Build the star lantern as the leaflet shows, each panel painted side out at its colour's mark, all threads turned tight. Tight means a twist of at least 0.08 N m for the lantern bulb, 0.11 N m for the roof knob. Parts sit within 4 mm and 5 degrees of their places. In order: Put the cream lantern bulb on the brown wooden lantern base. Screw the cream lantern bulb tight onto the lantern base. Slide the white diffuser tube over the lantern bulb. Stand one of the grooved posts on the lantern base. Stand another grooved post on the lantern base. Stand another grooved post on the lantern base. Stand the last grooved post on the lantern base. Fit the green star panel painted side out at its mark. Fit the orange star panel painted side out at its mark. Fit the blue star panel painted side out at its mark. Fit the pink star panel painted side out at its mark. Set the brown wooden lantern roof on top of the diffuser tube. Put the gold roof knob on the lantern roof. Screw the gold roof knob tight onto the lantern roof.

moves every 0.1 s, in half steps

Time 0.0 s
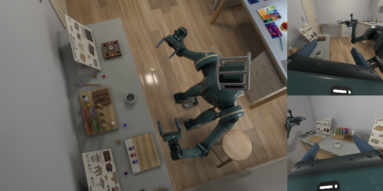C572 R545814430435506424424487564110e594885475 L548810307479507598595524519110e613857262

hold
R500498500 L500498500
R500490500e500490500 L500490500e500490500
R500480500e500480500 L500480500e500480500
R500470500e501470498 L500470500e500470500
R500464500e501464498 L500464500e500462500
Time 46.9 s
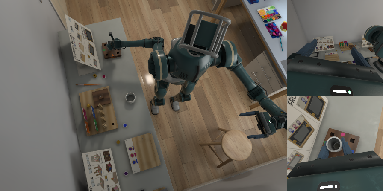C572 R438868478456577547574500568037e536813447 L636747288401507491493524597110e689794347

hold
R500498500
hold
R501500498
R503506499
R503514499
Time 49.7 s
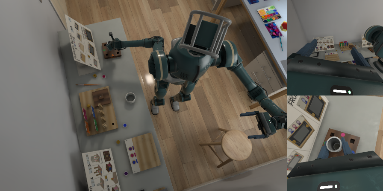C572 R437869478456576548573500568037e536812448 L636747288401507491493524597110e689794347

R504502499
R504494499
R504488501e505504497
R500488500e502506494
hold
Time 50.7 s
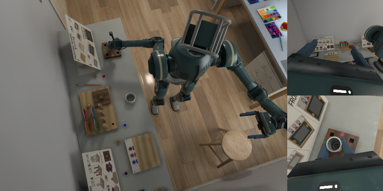C572 R438868478456576547573500568037e537813447 L636746288401507491493524597110e689794347

R500518500502500501500e499500502
R500518500e497496503
hold
hold
hold
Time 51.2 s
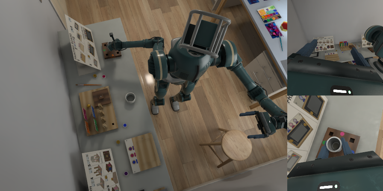C572 R438871479456576548573500568037e536813447 L636746288401507491493524597110e689794347

R503496499
hold
R500506500
R500514500
R501516498500500500521
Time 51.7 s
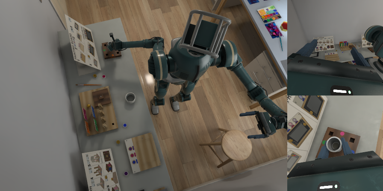C572 R438872479455576548573500568037e536813447 L636746288401507491493524597110e689794347

hold
hold
hold
hold
hold
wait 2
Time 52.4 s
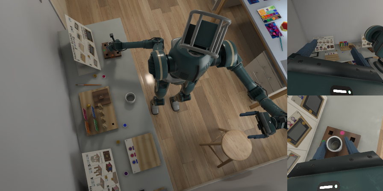C572 R438873478455576548573500568058e536814447 L636746288401507491493524597110e689794347

R500476500
R500452500e509492505
R501436498e509496503
R499440489499498497500e507502498
R497448465499492496500e502498501
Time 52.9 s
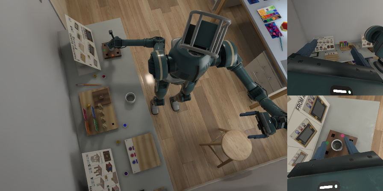C572 R438860477456576547573500569058e538813447 L636746288401507491493524597110e689794347

R492464434499486491500e497504497
R490480404497480489500e489508496
R488490384496476486500e478510497
R489496376496474486500
R487496375496474486480
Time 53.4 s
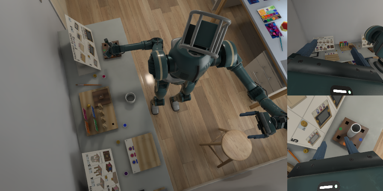C572 R436856450455582536557495582058e535815447 L636747288401507491493524597110e689794347

R487496375496474486500
R487496375496474488500
R487496373495472490500
R489496374495472490500
R489494376495472490500
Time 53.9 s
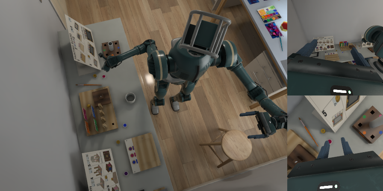C572 R433854417457587523535493593038e521818445 L636746288401507491493524597110e689794347

R487494375495472490500
R487494375496472492500
R489496376496472492500
R489496376496472494500
R489494376496470494500
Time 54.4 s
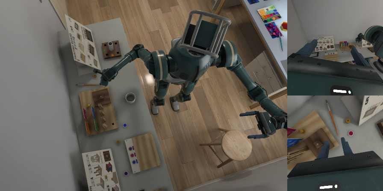C572 R430853384458590509510495599038e502821437 L636746288401507491493524597110e689794347

R489494376495470496500
R487494373495470496500
R489494374494470498500
R488492378494472498500
R490492391494474498500e439486448
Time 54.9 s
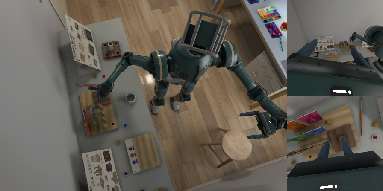C572 R427850352460591495483499599038e483822421 L636747288401507491493524597110e689794347

R491496406494478500500e446478459
R495508439496486501500
R498518468498492499500
R499516489
hold
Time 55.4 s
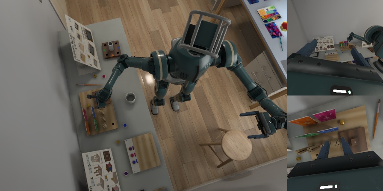C572 R426853341461591489474500597038e476820415 L636747288401507491493524597110e689794347

hold
hold
R499518502497500501500
R499536504
R499548504498500499500
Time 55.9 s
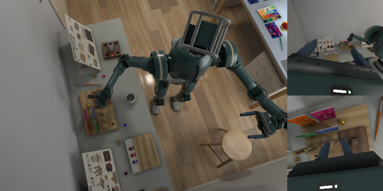C572 R426858341461591488474501597038e477821416 L636746288401507491493524597110e689794347

R500548500
R500544500
R500536500
R502522501
hold
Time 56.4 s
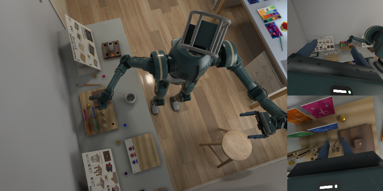C572 R426867341461591488474502597038e480823416 L636746288401507491493524597110e689794347

R500500500
R500500500500500500462
hold
hold
hold
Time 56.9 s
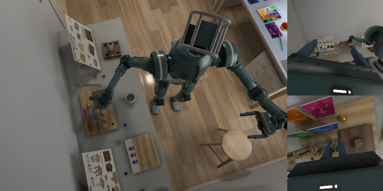C572 R426867341461591488474502597018e480824416 L636747288401507491493524597110e689794347

hold
hold
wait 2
R500476500
R499450502
R500428500
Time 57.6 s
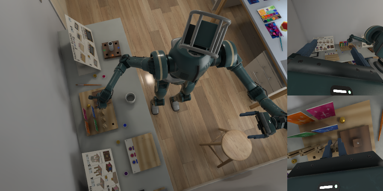C572 R426860341461591488474502597018e479822416 L636746288401507491493524597110e689794347

R499418502
R501404511
R503400528
R508426564
R513462599500502500500
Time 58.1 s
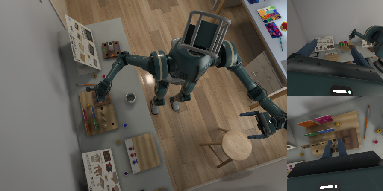C572 R427838351461591487474502596018e476817419 L636747288401507491493524597110e689794347

R517488620
R518498624502502501500
R516502621
R516502621e594496561
R516502621500502500500e597512539
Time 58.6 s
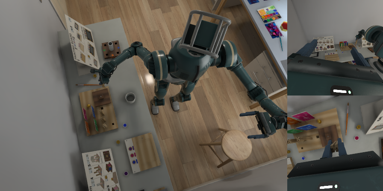C572 R431838382460591488475502597018e498816439 L636746288401507491493524597110e689794347

R516502621e595510530
R517502620e587512517
R518502622503502499500e580506512
R519502620e571504509
R516500621e560504503
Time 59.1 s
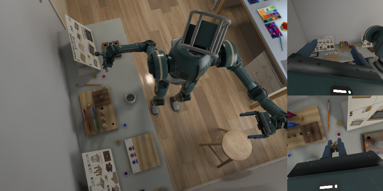C572 R436838414461591489476501597018e521819444 L636747288401507491493524597110e689794347

R516502621e555488512
R517502620
R516500621
R516500621500502500500e528484510
R518500622e515498501
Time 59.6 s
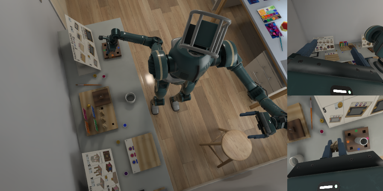C572 R440839446460591489477502597018e532814447 L636746288401507491493524597110e689794347

R517502620e503502499
R516502621502502501500e488506498
R516502621e482498503
R518502618e481482513
R516504617503502499500e480468521
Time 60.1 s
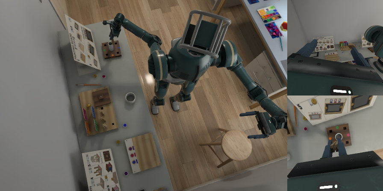C572 R445839478460591490478501597018e530813448 L636746288401507491493524597110e689794347

R512530597e483478513
R509556568e484496503
R505568535e490512492
R500562513
R498550499
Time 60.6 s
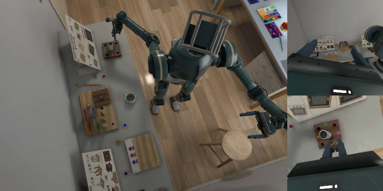C572 R447853490460591491478501598018e527812449 L636746288401507492493524597110e689794347

R498538499
R500532500
R500530500
R501520498
hold
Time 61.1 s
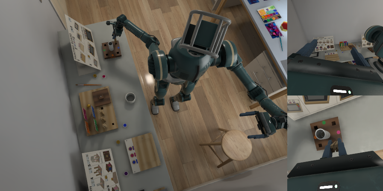C572 R447860490460591491478500598018e526814447 L636747288401507491493524597110e689794347

hold
hold
R499508502
R499516502499502502500
R500522500
R500520500
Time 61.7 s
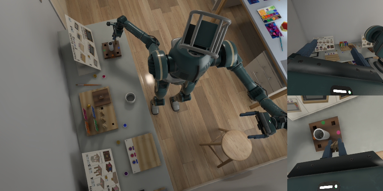C572 R446863490460591491479500598018e526815447 L636746288401507491493524597110e689794347

R500512500
hold
hold
R500510500
R500520500500500500519
R500516500e494510494
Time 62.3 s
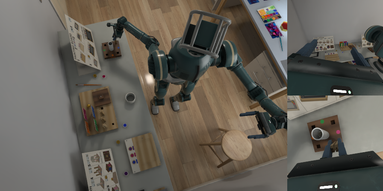C572 R447866490460591491479500598021e526816446 L636747288401507491493524597110e689794347

R500506500
hold
hold
hold
R500474500
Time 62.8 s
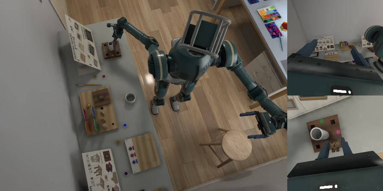C572 R447867490460591491479500598037e525817445 L636746288401507491493524597110e689794347

R500452500
R500460500
Re508480513
R500498500e512476515
R499480496e511484510
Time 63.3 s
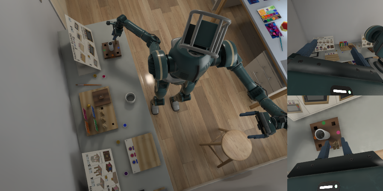C572 R447860490460591491479500598037e528812448 L636746288401507491493524597110e689794347

R499456485e511492506
R496454454e520504498
R492470417e528520486
R487490386e534518486
R485496375500498500500e537500496
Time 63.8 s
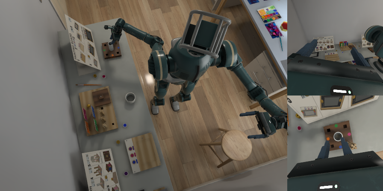C572 R444852471460591491479500598037e534814447 L636746288401507491493524597110e689794347

R486500373e529494501
R486498371498498499500e516494501
R484498370e504496501
R486498373498498499500e493498502
R486500371e481506500
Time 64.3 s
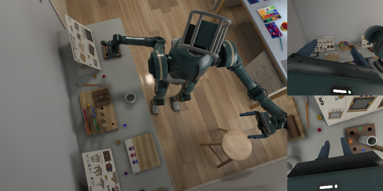C572 R441851438460591490478501598037e537813447 L636747288401507491493524597110e689794347

R484500370e468508500
R484500370500498500500e458516494
R486498371
R486498371498498499500e439552461
R486498371e433562448
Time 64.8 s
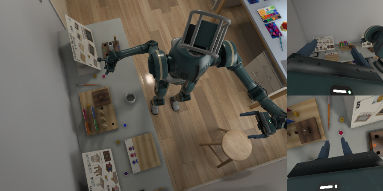C572 R437851404460591489477501597037e526819444 L636746288401507491493524597110e689794347

R486500371498498499500e427552448
R486498373e418526460
R486498373e413518456
R486498371500498500500
R484498370e404504447
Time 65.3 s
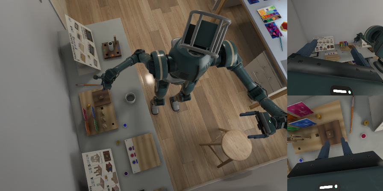C572 R434850374461591489476501597037e504828430 L636746288401507491493524597110e689794347

R484498370e399490447
R486498373497498501500e396474446
R488498372e396464440
R489498380e406462433
R489498389e418460430
